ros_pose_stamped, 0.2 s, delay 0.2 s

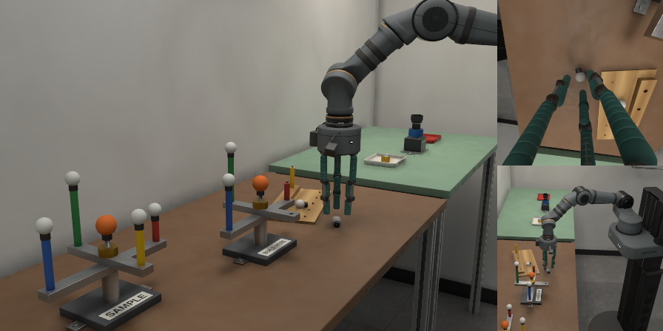R 511 -96 848, -1 0 -100, 75 66 0, 41. Base. Camera 327 1143 1253, 30 -92 -24, -95 -31 0
pose: {position: {x: 0.5107, y: -0.0956, z: 0.8483}, orientation: {x: -0.415, y: -0.910, z: 0.001, w: 0.004}}
gripper: {position: 0.0408}
base: {forward: 0.0000, left: 0.0000, turn_left: 0.000}

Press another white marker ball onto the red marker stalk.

pose: {position: {x: 0.5106, y: -0.0959, z: 0.8194}, orientation: {x: -0.398, y: -0.917, z: -0.003, w: 0.005}}
gripper: {position: 0.0008}
